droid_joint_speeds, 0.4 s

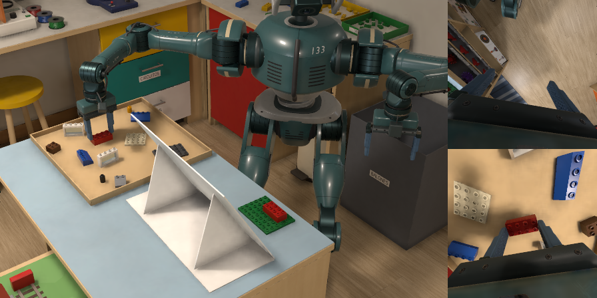R joints 99 105 -97 98 -92 92 -54, 287 -588 36, 0 0 -100, 73 -68 0, 62. L joints 109 65 -94 115 -77 98 -129, 393 282 132, 0 0 -100, 0 100 0, 110. Torso joints 270. Base. Camera 1854 100 1079, -82 -15 -55, -18 98 0

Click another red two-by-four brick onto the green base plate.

[0.00, 0.00, 0.00, 0.00, 0.00, 0.00, -0.02, 0.58, 0.00, 0.00, 0.00, 0.00, 0.00, 0.00, 0.00, 0.00, 0.000, 0.000, 0.000, 0.000]
